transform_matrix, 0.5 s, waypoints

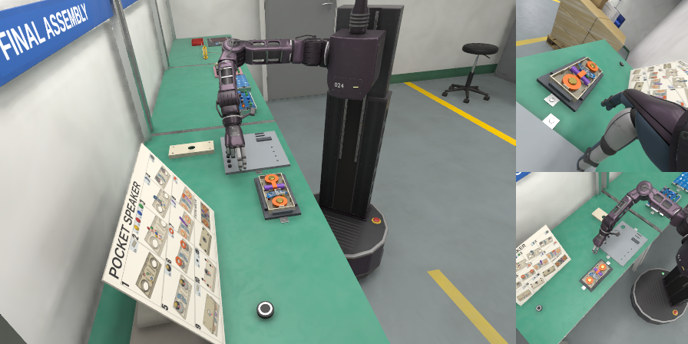R 532 -237 64, 0 0 -100, 78 63 0, 81, tips 13 -11 103, 20 88 105, 5 89 105, -8 33 55, -18 33 50. Base. Camera 1288 281 624, -71 -42 -56, -48 87 -5
matrix: -0.625 0.780 -0.002 0.532 0.780 0.625 -0.002 -0.237 0.000 -0.002 -1.000 0.064; gripper: 0.081; thumb: 0.013 -0.011 0.103; index: 0.020 0.088 0.105; middle: 0.005 0.089 0.105; ring: -0.008 0.033 0.055; little: -0.018 0.033 0.050
base: 0.000 0.000 0.000

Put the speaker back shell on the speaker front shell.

matrix: -0.626 0.780 -0.005 0.485 0.780 0.626 -0.004 -0.430 0.000 -0.007 -1.000 0.063; gripper: 0.080; thumb: 0.013 -0.010 0.104; index: 0.020 0.089 0.104; ring: -0.008 0.034 0.055; little: -0.018 0.033 0.049
